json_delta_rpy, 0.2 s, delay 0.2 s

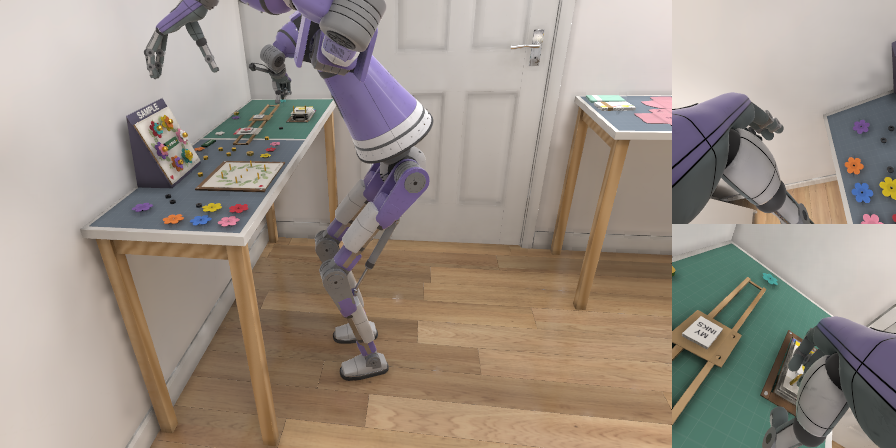R 202 -510 892, 1 -4 -100, -29 -96 3, 28, tips 16 17 107, 16 77 108, 6 44 74, -10 41 66. L 398 326 1180, 0 0 -100, -100 0 0, 96, tips 15 12 123, 21 -106 124, 4 -106 125, -13 -107 122. Base. Camera 214 1371 1346, -9 -87 -48, -99 13 -5

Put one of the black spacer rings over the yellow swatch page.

{"right": {"position": {"x": -0.5, "y": 14.0, "z": -30.6}, "rotation": {"roll": 0.0, "pitch": 0.2, "yaw": -0.4}, "grip": 0.29}}
